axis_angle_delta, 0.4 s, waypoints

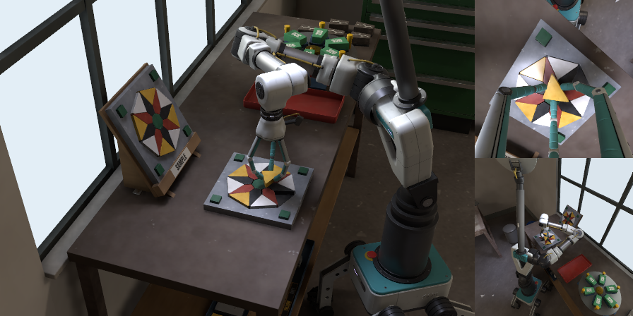R 477 -24 861, 0 0 -100, 42 91 0, 33, tips 0 -23 199, 20 11 199, -20 12 200. Base. Camera 854 1289 1974, -17 -77 -61, -98 22 -1

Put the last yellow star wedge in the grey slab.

position: -2.1 6.3 -0.7; rotation: 0.98 0.16 -0.12 0.4; gripper: 1.8; thumb: 0.0 0.5 -0.1; index: -1.0 -0.6 -0.3; middle: 1.0 -0.4 -0.2
